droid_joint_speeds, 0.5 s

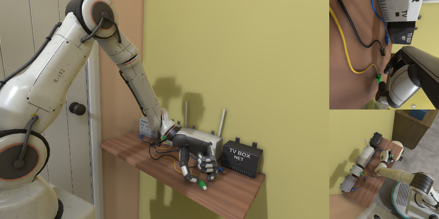R joints 14 27 119 120 -69 -85, 457 -334 839, -58 -51 -64, 66 -75 -1, 14, tips 25 41 155, 25 92 157, 9 62 106, -14 57 94, -30 55 84. Torso joints 453. Base. Camera -111 -432 1228, 88 41 -23, 44 -90 5

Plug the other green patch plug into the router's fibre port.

[0.00, 0.07, 0.00, -0.05, 0.00, 0.09, 0.90, 0.000, 0.002, -0.001, 0.000, -0.002, -0.002, 0.000, 0.000, 0.000, 0.000, 0.000, 0.000, 0.000, 0.000, 0.000, 0.000, 0.000, 0.000, 0.000]
